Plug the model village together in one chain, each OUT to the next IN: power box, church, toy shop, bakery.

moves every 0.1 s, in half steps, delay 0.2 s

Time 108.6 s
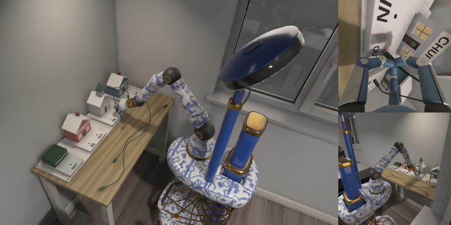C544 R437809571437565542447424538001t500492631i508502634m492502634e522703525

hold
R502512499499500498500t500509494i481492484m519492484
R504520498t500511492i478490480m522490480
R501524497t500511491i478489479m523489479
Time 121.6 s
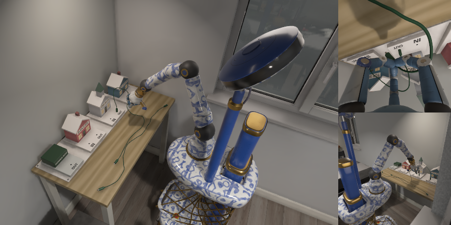C544 R458793558454586524412459477001t500493631i508503633m491503634e541686516

R471496464485526520500
R470498465486526519500
R469500470486528517500
R467498473485528520500
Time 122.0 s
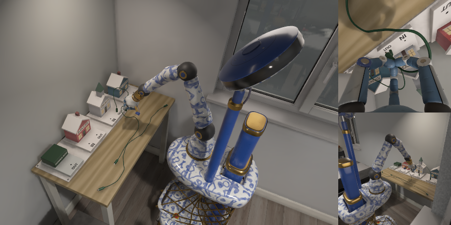C544 R451793551447581525416446501001t500493631i508503633m491503634e538685510

R465500480485528520500
R468500486486528519500
R468500492487524516500
R473502499488520514500
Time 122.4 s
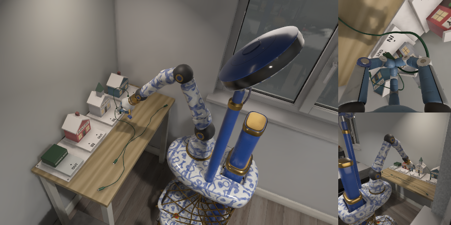C544 R445793547442577527426437522001t500493631i508503633m491503634e532686505

R482502503491516510500
R488500503495510509500
R494500501498506505500
hold
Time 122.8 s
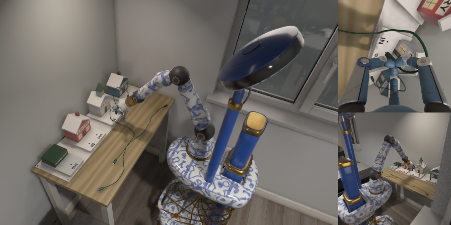C544 R440793547439574529435433536001t500493631i508503633m491503634e529688505

hold
hold
R487512501
R475526502
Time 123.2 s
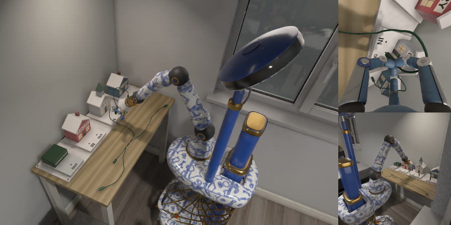C544 R440793547439574530436433536001t500493631i508503633m491503634e529688505

R467538505
R468542507
R475536508
R482528510
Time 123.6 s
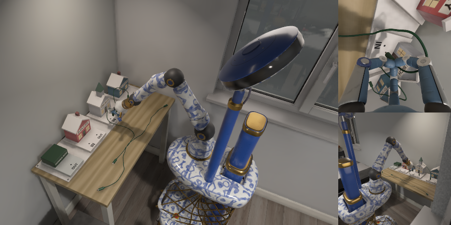C544 R433802548440574530435433536001t500493631i508503633m491503634e521694507

R491520508
R494514507
R497506503
hold
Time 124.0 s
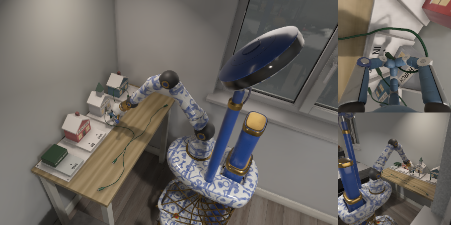C544 R431806550439574530436433536001t500493631i508503633m491503633e517698509

hold
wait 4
R498508505
R497514508
R497512508
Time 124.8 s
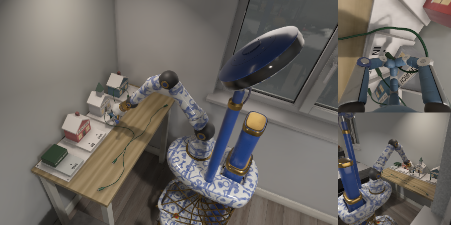C544 R431806550439574530436433536001t500493631i508503633m491503633e517698510

R498506505
R498506505
R498508505
R499510503
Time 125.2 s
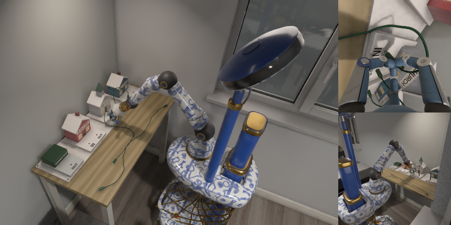C544 R430809552439574530436433536001t500493631i508503633m491503633e516700511

R500508500
R500506500
Rt500507495
hold
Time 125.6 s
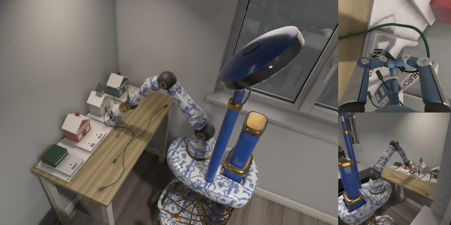C544 R430810552439574530436432536001t500493631i508503633m491503633e515701512

hold
R502510499t500511492i479490482m520491482
R503518497t500512491i478489480m521490480
R503524497
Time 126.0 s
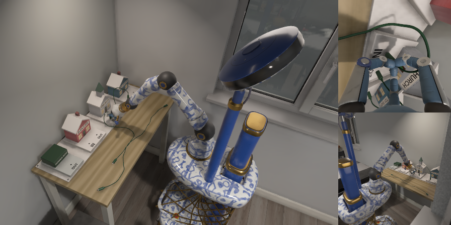C544 R430811552439573530436432536001t500493631i508503633m491503633e515701512

R502526499m522489480
R500526500
R502524499
hold
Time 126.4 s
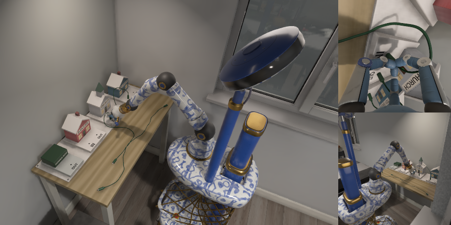C544 R430812552438573530437431536000t500495630i508505634m491505633e514703513

Rt500510492
R500512496
R500504496
R500502496
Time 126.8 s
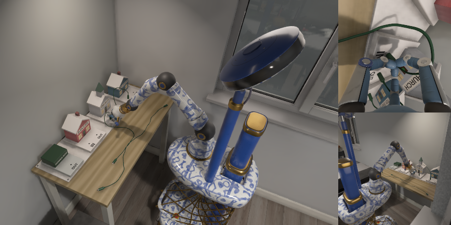C544 R430812553439573530436432536000t500495630i508505634m491505634e514703513

Ri478487479
R501504497t500511491
hold
Rt500510491
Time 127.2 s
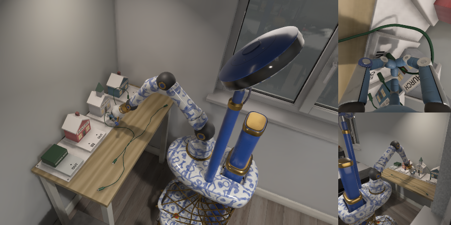C544 R430812552439574530436432536000t500495630i508505634m491505634e514702512

R501502497t500504495i485491486m515492486
R501500497t500492502i500500495m501500495
R503498497t500485502i510506498m490506498
R507496495t500484504i512508500m488508500
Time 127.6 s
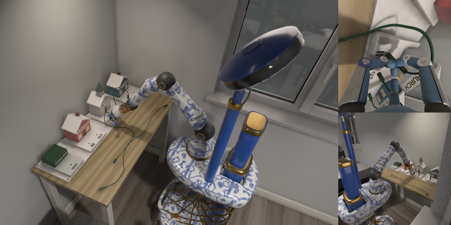C544 R430812552439574530436432536001t500493630i508504633m491504633e514702512

R512488493t500489501i512508501m489508501
R516480491i506504501m495504501
R525468483i502501500m499501500
R533462475499502498500
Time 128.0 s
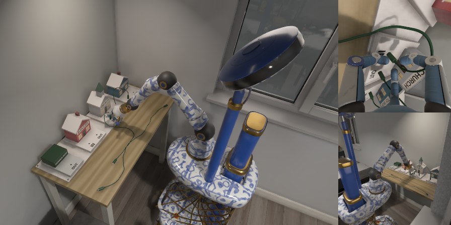C544 R433809550439574530436432536030t500477632i520512632m480512632e516700511

R531464471489510496500
R527470467480520494500
R524476466474524491500
R522478460474524490500
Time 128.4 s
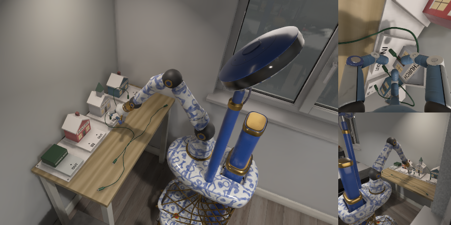C544 R439802545443577529437437546030t500477632i520512632m480512632e522692504

R520482456474524490500
R520484454474524491500
R519486453474524491500
R518490451474524490500
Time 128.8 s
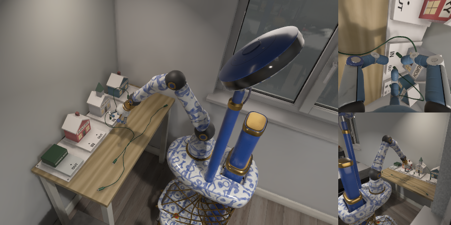C544 R444799535453586522444452567030t500477632i520512632m480512632e525688495

R515492450474524490500
R513494451474524491500
R513498449474524491500
R513502449474524491500
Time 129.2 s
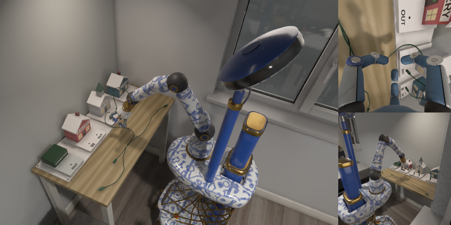C544 R448797524463592512455471584030t500477632i520512632m480512632e527686489

R513504449474524491500
R512504447474524490500
R510506448472524490500
R508510448473524492500
